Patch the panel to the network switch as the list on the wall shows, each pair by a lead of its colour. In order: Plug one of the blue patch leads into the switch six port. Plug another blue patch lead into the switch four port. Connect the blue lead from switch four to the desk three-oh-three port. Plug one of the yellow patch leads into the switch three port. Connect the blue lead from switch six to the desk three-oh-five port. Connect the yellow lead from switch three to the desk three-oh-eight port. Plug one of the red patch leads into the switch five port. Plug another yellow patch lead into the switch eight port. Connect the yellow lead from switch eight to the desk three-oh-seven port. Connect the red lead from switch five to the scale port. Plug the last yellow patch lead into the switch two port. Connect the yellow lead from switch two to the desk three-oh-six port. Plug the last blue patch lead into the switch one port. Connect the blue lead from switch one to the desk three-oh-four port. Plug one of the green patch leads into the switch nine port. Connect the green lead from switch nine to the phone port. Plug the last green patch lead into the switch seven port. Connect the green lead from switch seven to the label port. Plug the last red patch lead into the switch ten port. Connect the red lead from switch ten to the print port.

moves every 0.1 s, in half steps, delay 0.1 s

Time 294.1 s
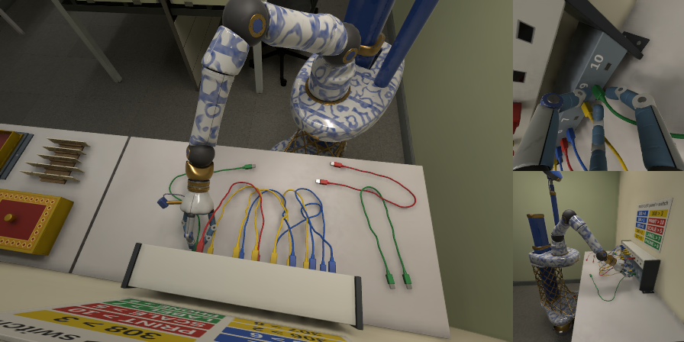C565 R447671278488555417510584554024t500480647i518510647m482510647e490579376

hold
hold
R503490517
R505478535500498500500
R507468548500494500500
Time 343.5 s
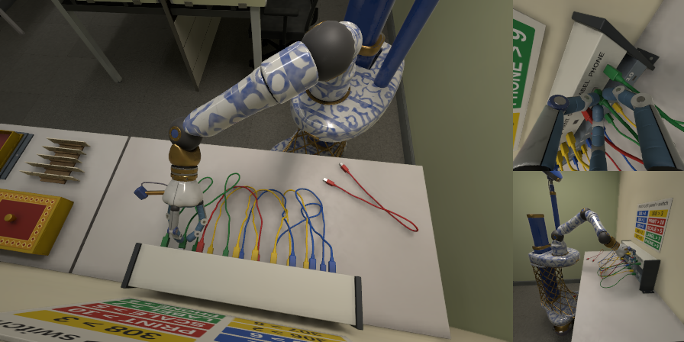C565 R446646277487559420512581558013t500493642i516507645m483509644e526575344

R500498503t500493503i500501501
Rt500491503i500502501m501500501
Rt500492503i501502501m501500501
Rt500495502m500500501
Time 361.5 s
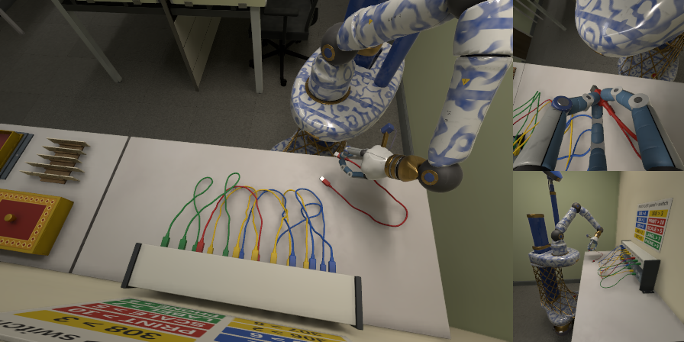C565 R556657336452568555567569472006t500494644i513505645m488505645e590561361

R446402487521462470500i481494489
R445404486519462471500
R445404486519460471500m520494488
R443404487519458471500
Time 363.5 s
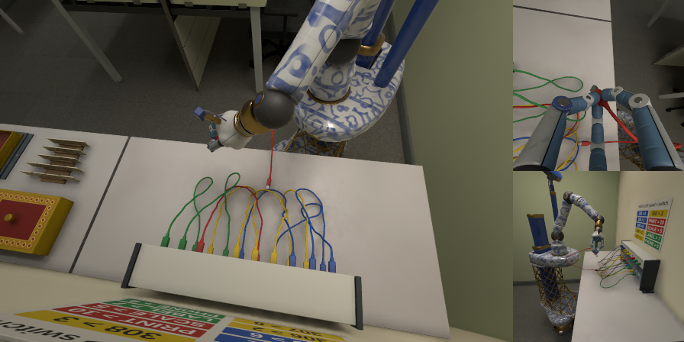C565 R460638339439576522551516585006t500494644i513505645m488505645e547545373

R408560515494482506500
R408560512493480504500
R407560505486474506500t500505498i480495489m521495488e446530470
R408558495476470508500e444534471
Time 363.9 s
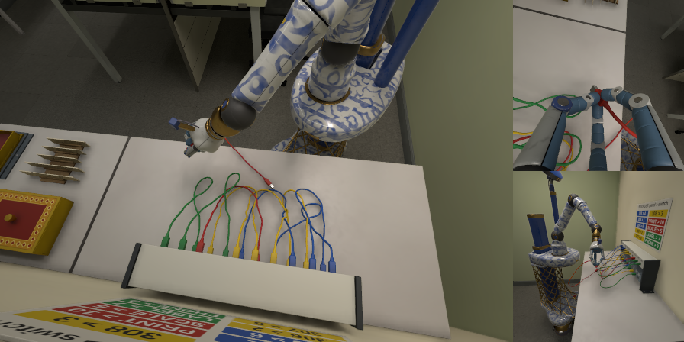C565 R442649341435575511539520590006t500494644i513505645m488505645e540550366

R427550480463464504500e460540458
R451538464453460500500i479495488e468544455
R481520451449462490500e457528487
R496502444449464484500e442510522
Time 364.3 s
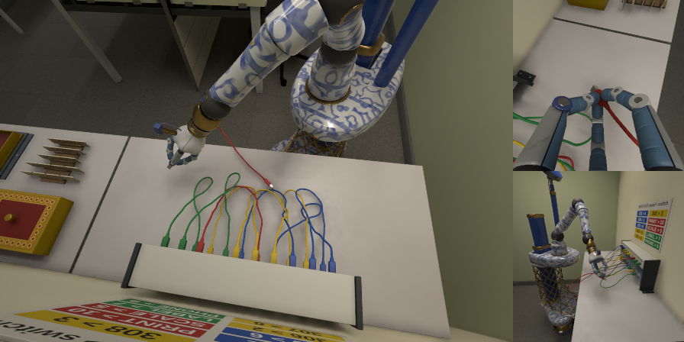C565 R428659334436572473514545588006t500494645i513505645m488505645e529558359

R509494439450464474500i480495489e431506537
R514494433454464464500t500504498e426514540
R514498425461466460500e426530526
R510504423470470462500
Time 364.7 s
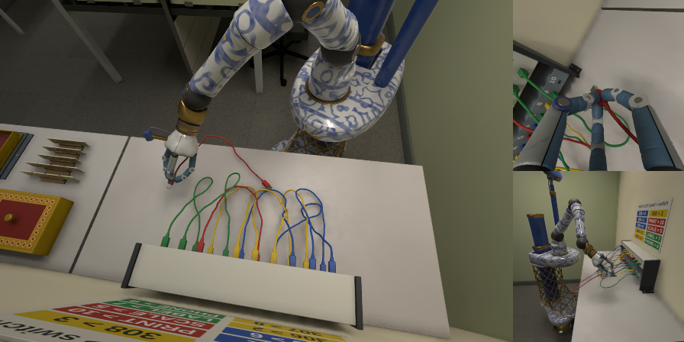C565 R430657319462566435506571570006t500494645i513506645m488505645e516560365

R505514422478476471500i479495488
R501522426485486480500
R497526428488494489500i480495488
R496530429490498496500
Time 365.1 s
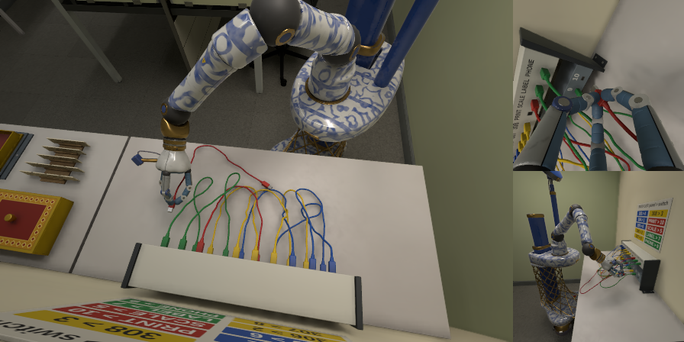C565 R430661301485561422511580560006t500494645i513506645m488505645e503573363

R504534440m522496487
R515536450496500502500t500511494i483492491m518492490
R523536461
R528534471
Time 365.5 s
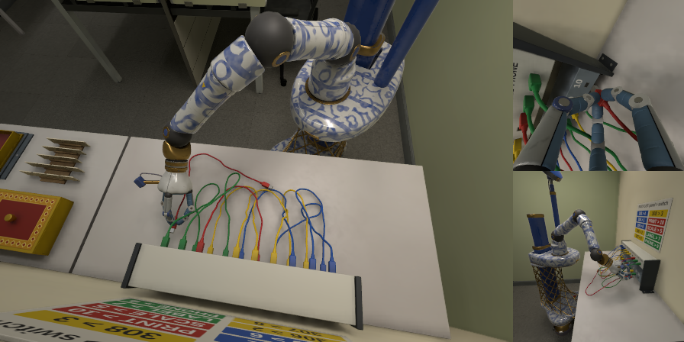C565 R432668290486558420510581557006t500495644i513505645m488505645e502579359

R526530478t500510494
R521522484i482492490m518491489
R510512493
R504504498
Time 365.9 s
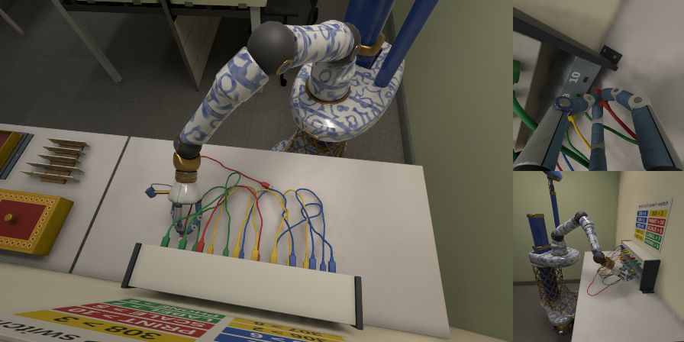C565 R437673286485558420510582557005t500495644i513505645m488505645e503581356

hold
hold
R498498484499500501500
R497496472497500503500
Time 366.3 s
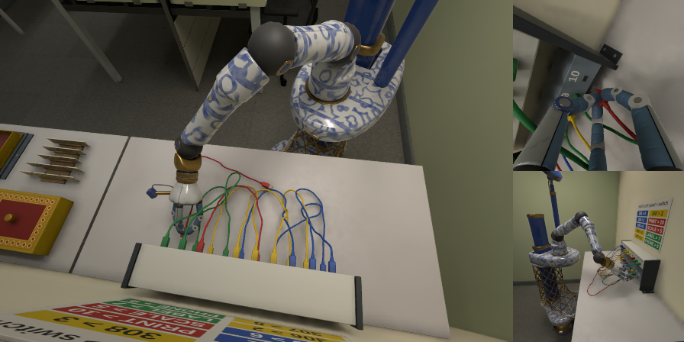C565 R437673285485558420510582557005t500495644i513505645m488505645e503582355

R497496472
R497496475499500501500
R497498477
R498500482
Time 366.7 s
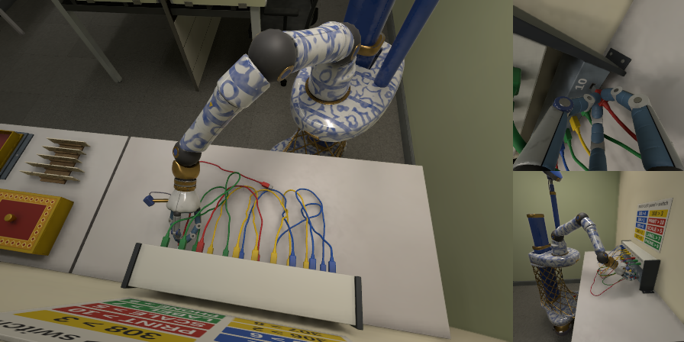C565 R436673279485557419509582556005t500495644i513505645m488505645e503584354

R498498490
hold
R500500497
hold
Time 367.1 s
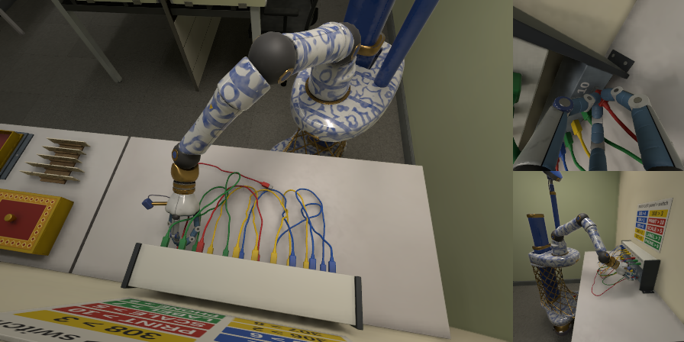C565 R436673278485556419509583556005t500496644i513505645m488505645e503585353

R500500497t500512492i479490487m522490486
R500500494t500520485i469484476m531484475
R498500490t500522484i468483474m533483473
R498502487
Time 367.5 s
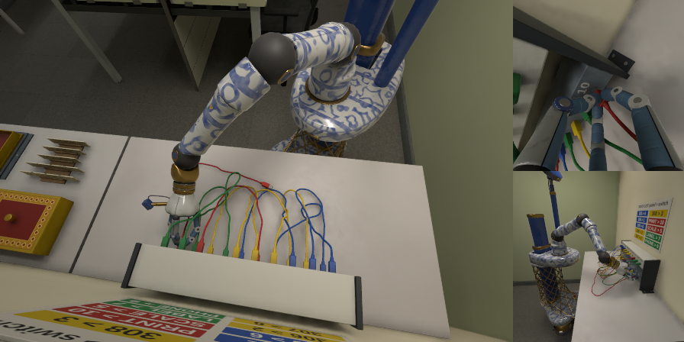C565 R436673277485556419509583556004t500497643i513505645m488505645e503585353

R498504484i468484474
R500506480t500520485
R498508479
R497506483
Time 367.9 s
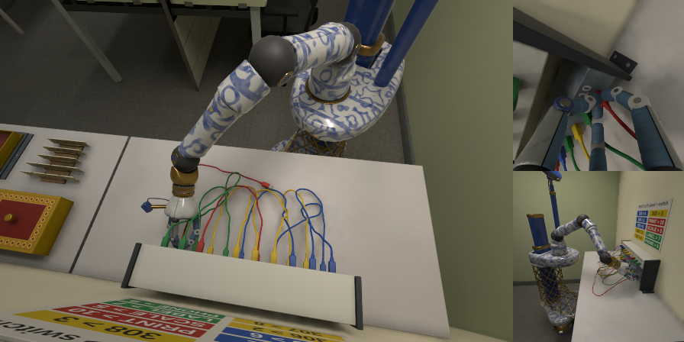C565 R435673275485556419509583556003t500498643i512505645m488505645e503587353

R497504486
hold
R498506487
hold
hold
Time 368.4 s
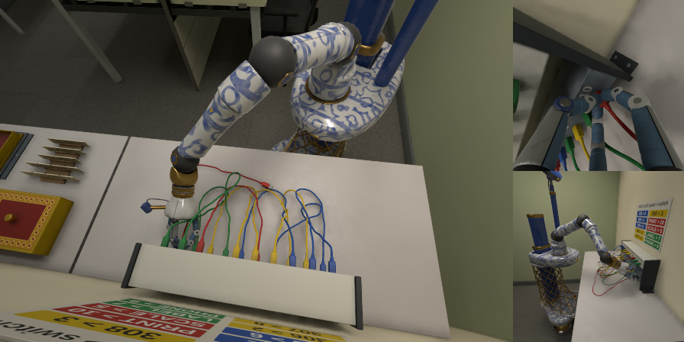C565 R435673275485556419509583556003t500498642i512506645m488505645e503587352

R498504493t500516488i471485477m530484476
R500500497t500503496i483492489m518492489
R500500497t500488502i499501499m501501499
R500498497t500483504i505505502m495505502
R500496503t500482505i505505502m495506502
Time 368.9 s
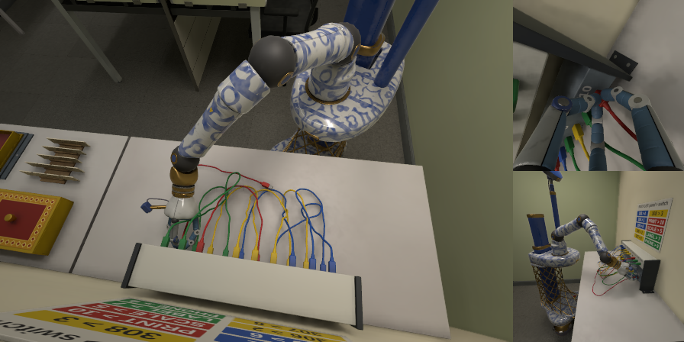C565 R435673275485557419509582556006t500495642i513505645m487505645e503586352

R503496511t500487504i504505502m495505502
R503496517t500490503i502502501m496504501
R503496517t500493502
R503498511t500497501i500499500
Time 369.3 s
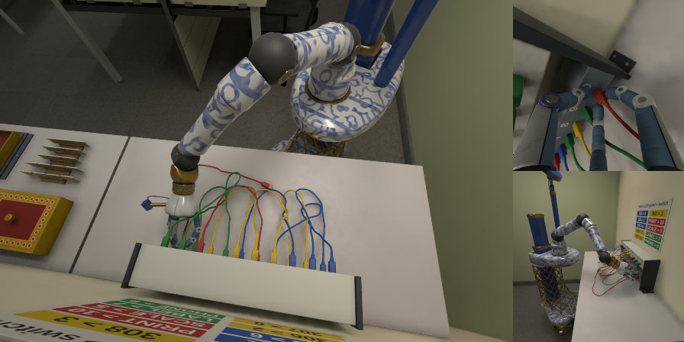C565 R436672277485556419509583556027t500477647i518511647m482510647e503585353

R502498504t500501499i498498499m501500499
Rt500509497i493496497m507495497
Rt500514495i488493494m513492494
Rt500516493i484491491m517490491
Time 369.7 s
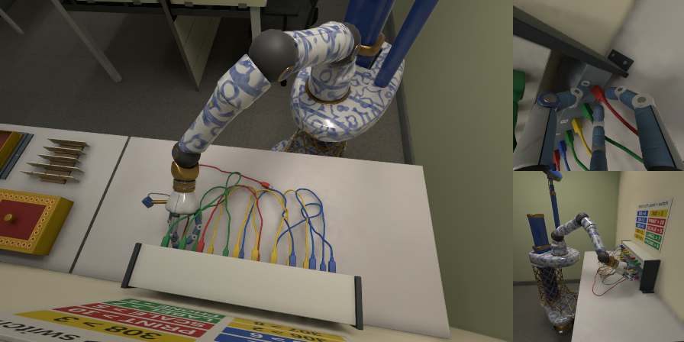C565 R436672279485557419509582556025t500477647i516509646m483510646e503584354

R500498503t500509496i490494494m511494494
R503490517t500501500i499500500m501500500
R505480532t500494504i505504504m495504504
R507472542
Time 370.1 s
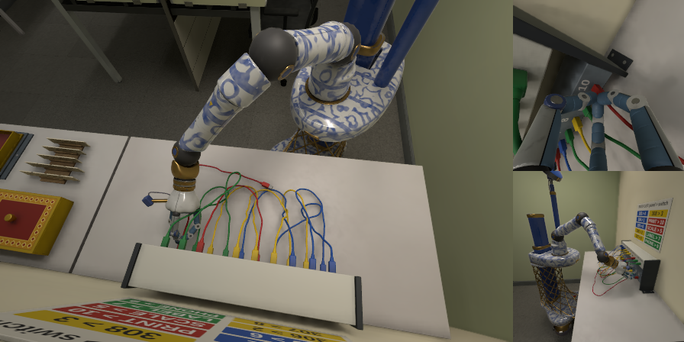C565 R436671280485557419509582556001t500489642i507503641m494503641e503582354

R508466547t500497502
R510454556i501501501
R513446565
R514446566t500499500i501501501m499500501
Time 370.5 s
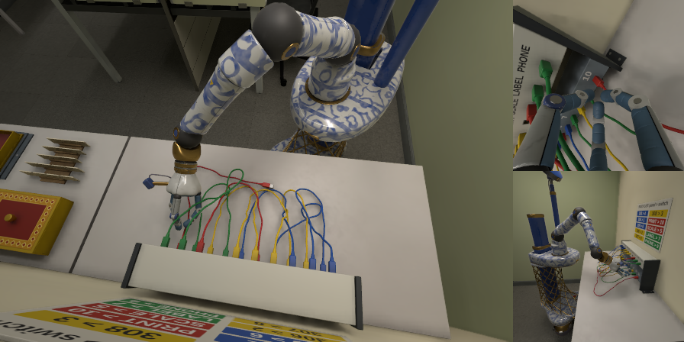C565 R438663291484556419509583556011t500485645i511506645m489506645e506573360

R511452558t500496501i506504502m493504502
R507464542
R505478527t500497501m495503501
R502488513
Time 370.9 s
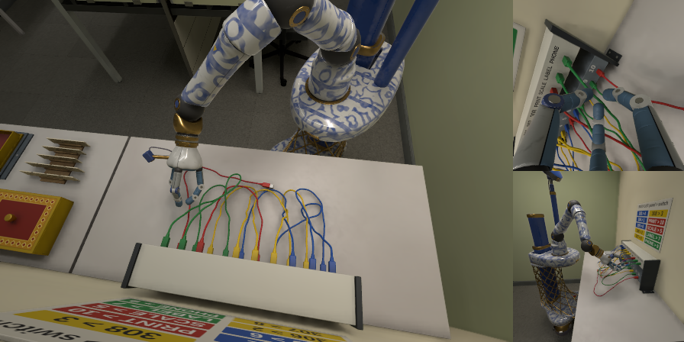C565 R441653303484556419509583556020t500482646i515509646m485509646e510563367

Ri501500500
hold
hold
R507502504500506480500
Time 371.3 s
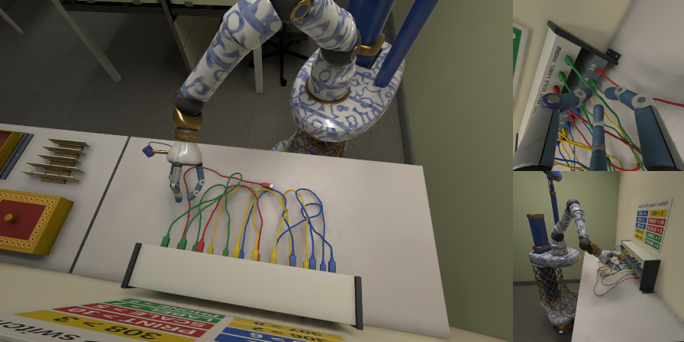C565 R441652305485556419509583556023t500481647i517510647m483510646e511562368

R516504510499514460500
R521506512500518450500
R524506515505520443500
R524506515507522440500
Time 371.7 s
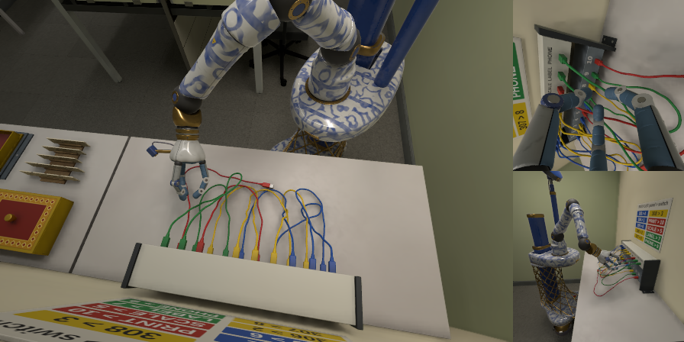C565 R445653307494560420539575553023t500481647i517510647m483510646e510562369

R526506516509522442500
R527506515512524442500
R527506515514526442500
R527506515517526444500
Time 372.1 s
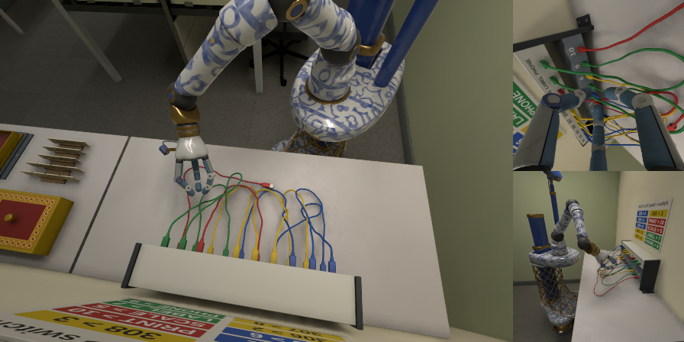C565 R452654311509566425580540545023t500481647i517510647m483510646e509562369

R527506515519526446500
R527506515522528449500
R527506515523530450500
R529506516526532450500
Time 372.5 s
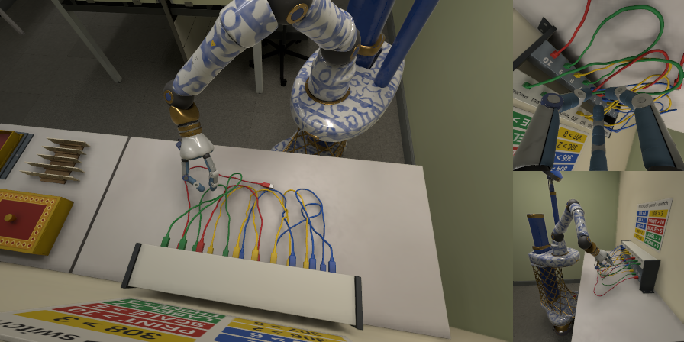C565 R459656315521571433596498528023t500481647i517510647m483510646e510563368

R529506516529532453500
R530506515529532456500
R531508516530534457500
R533508518535536458500e517504480
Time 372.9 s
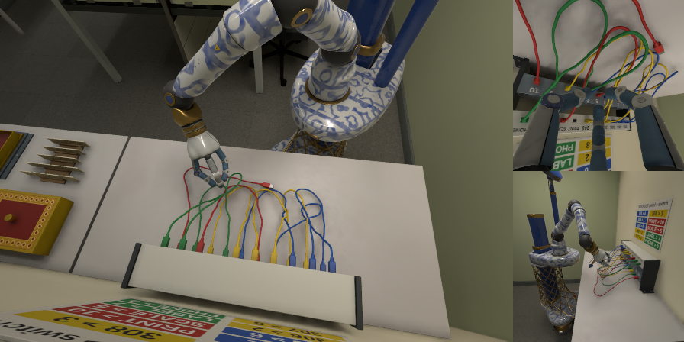C565 R466658319531575442592461499023t500481647i517510647m483510646e512563365

R533506518536538460500e519504477
R534508516537538464500
R536508518538538467500
R534508519538540470500
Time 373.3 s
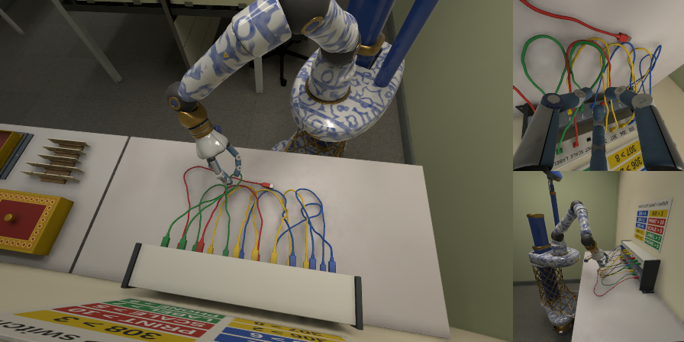C565 R473659323537580452575444465023t500481647i517510647m483510646e516563362

R534510519539540471500
R536512518539540474500
R534516516541544475500
R533524515541544478500
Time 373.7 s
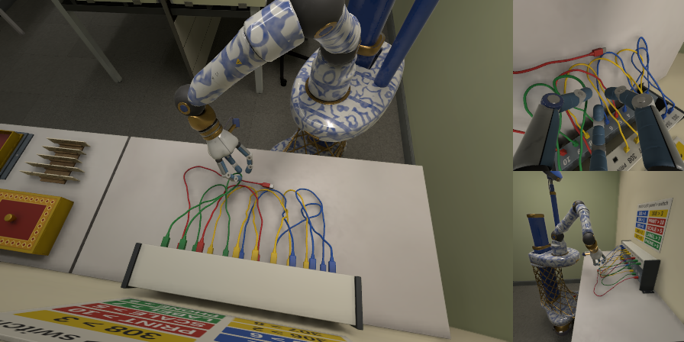C565 R481662327541584464545447428023t500481647i517510647m483510646e521563358

R533534512539544482500
R527548507538542486500
R520560500532538489500
R511554497523526494500
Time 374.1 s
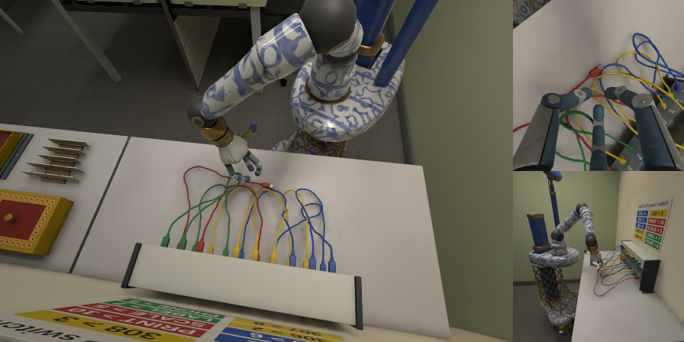C565 R487671329542587475512468406023t500481647i517510647m483510646e526567352

R507536498514514497500
R501516499507508498500
hold
R500500500
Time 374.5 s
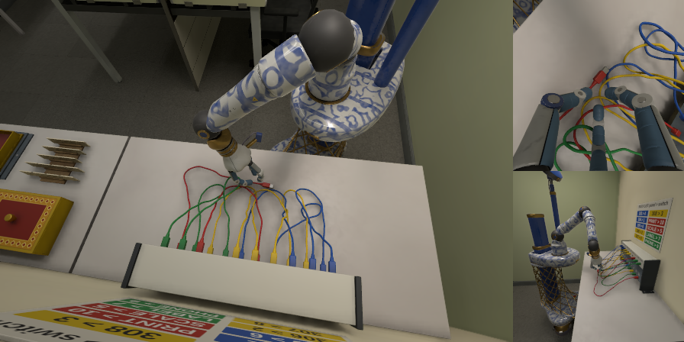C565 R488678329542588479500477403023t500481647i517510647m483510646e526572347

hold
hold
R510514498499496501500
R520528497500492500500
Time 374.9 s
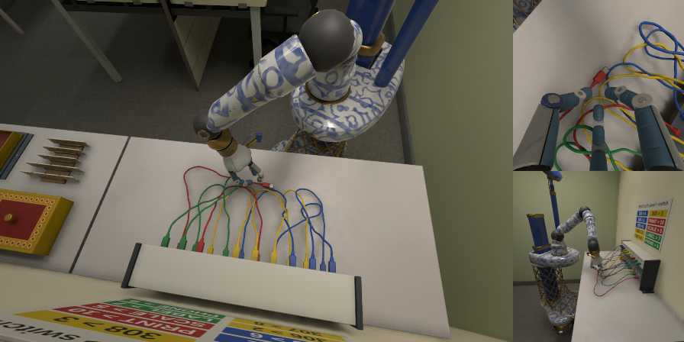C565 R489679329542588479502477403023t500481647i517510647m483510646e526572346

R518534495500494500500
R513534498500496500500
R507530504
R503524508499498499500
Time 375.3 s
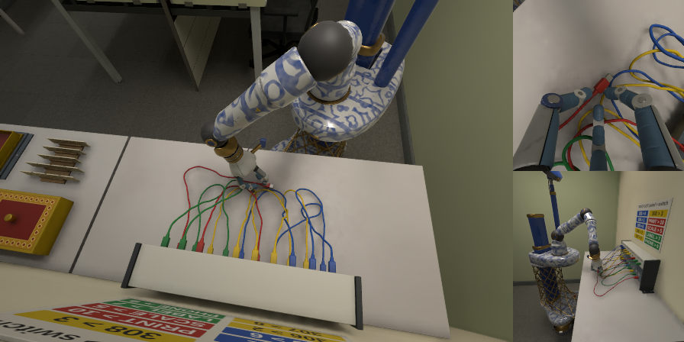C565 R492687329543588481505477403023t500481647i517510647m483510646e525576344

R503514517497496494500
R506504525496496490500
R506500531495494487500
R506500531494492486500t500498501
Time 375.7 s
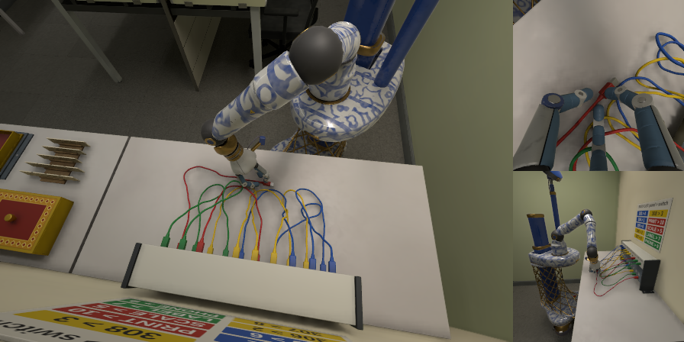C565 R494688333548585480506474404022t500482646i517510647m483510646e522577345

R505502532494490483500t500497501
R504500537494490480500
R501492531494490480500
R496484521494490480500t500497501
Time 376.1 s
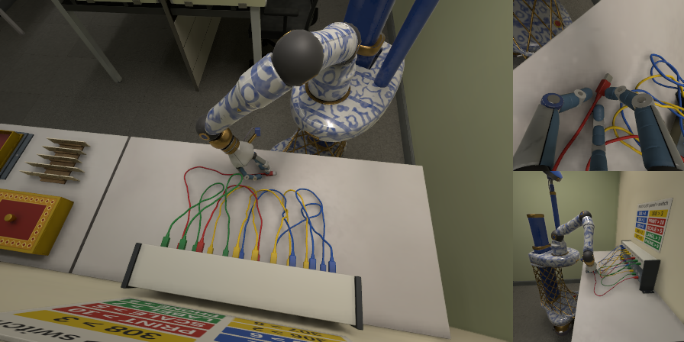C565 R495687341562576480510467406024t500480647i517510647m483510646e513581348

R487478507494492480500t500499500
R476478493495492482500t500501500
R474486486498494484500
R477494486498496490500
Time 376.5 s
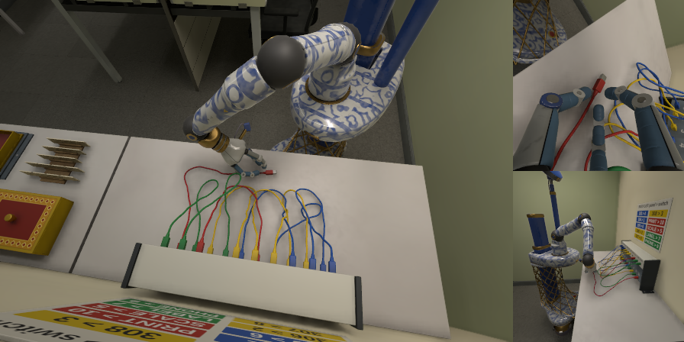C565 R492683341572567482511463408024t500479647i517510647m483510646e507585350

R487498493497498494500
hold
hold
hold
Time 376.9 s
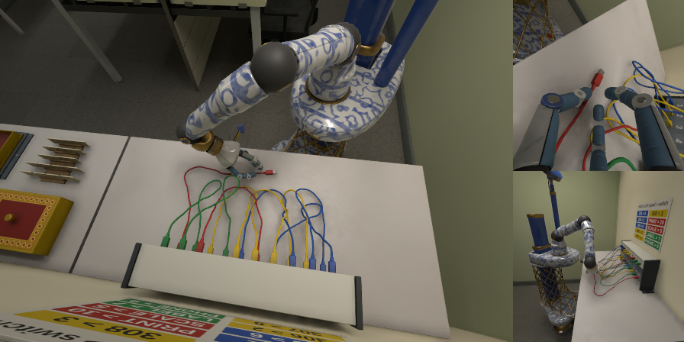C565 R489683339574564482511462408024t500480647i517510647m483510646e504588351

hold
hold
hold
hold
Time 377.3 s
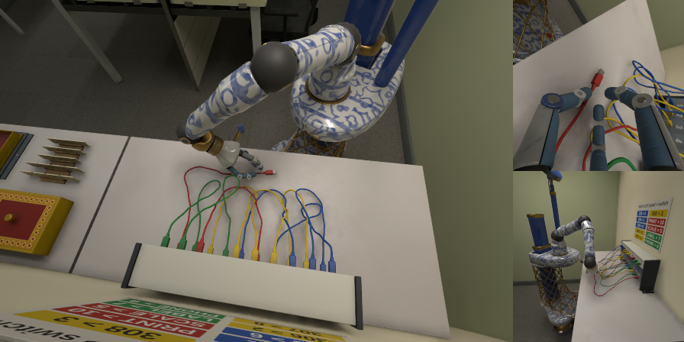C565 R489683339574564482511461408024t500480647i517510647m483510646e504588351

hold
R514504497501486501500
R530510495502472504500
R538514492502466507500
R537514494502468507500
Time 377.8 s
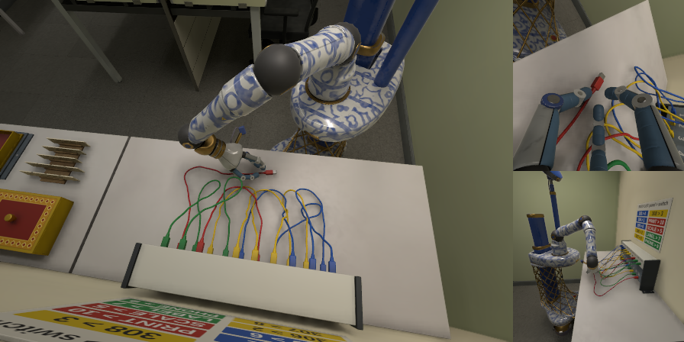C565 R494684339575566492524463410024t500480647i517510647m483510646e508588347

R528516497502478504500
R517518500500488503500
R508516500
R506514500
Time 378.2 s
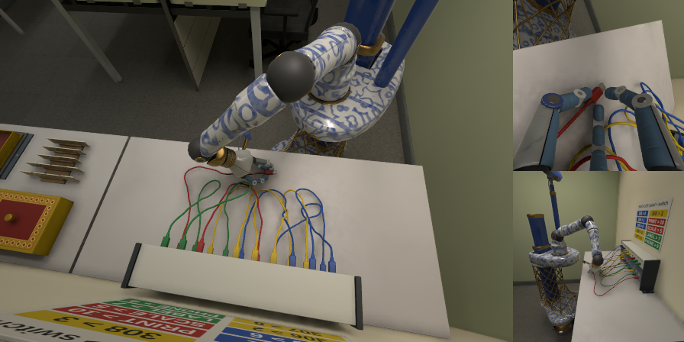C565 R499688339573568503538464415024t500480647i517510647m483510646e512589344

hold
R503508497t500502501i496498500m503497500
Rm502497501
Rt500499502i496498500m499498501
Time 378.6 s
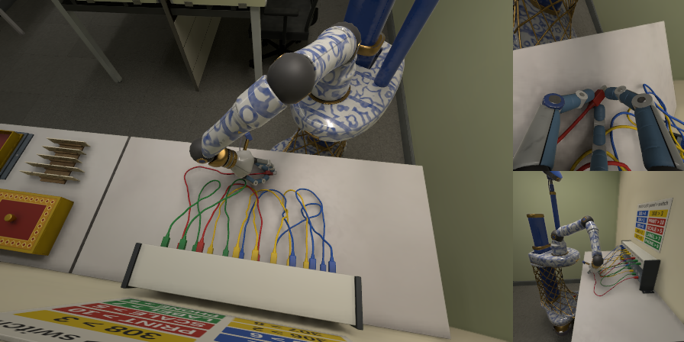C565 R499689339573569504538464415019t500485645i516509647m485511646e512589344

Rt500495502i496497500m497499501
Ri496497500
Ri496497500m497499500
Ri495497500
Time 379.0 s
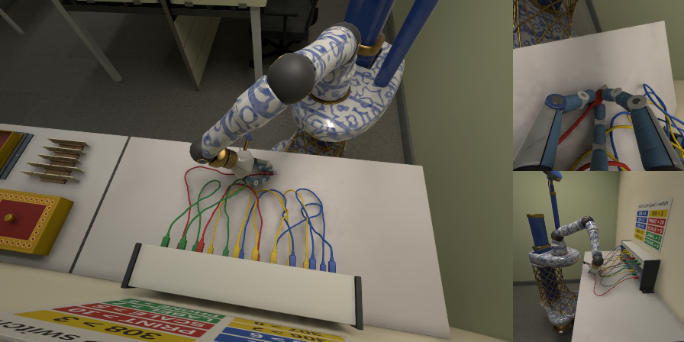C565 R499689339573569504538464415013t500486645i511506647m486511646e512589344

Ri495498500
Ri495497500
Rt500500501i495498497m502496499
Rt500503499i492496495m506494497
R503508500500500500500
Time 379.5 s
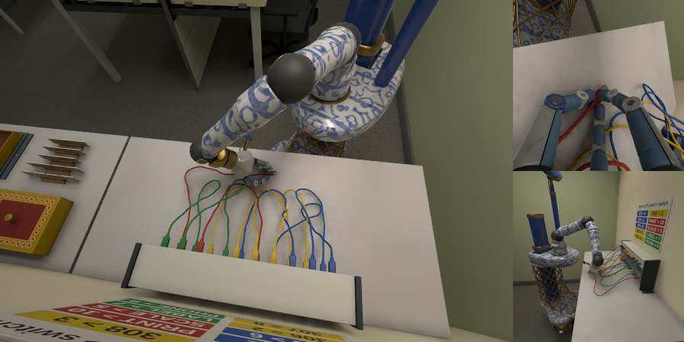C565 R499689339573568504538464415011t500486645i509504648m486510646e512589344

R501502499t500503499i491495495
R501494499
R501482499i491495495m506494497
R500472500t500505498i492496495m508494496
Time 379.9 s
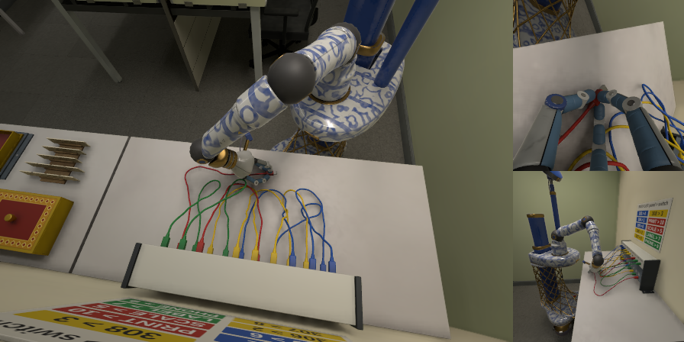C565 R500688339573568504538464415008t500486646i505502645m486509646e512589344

R500472500
R500478500
R500486500
hold
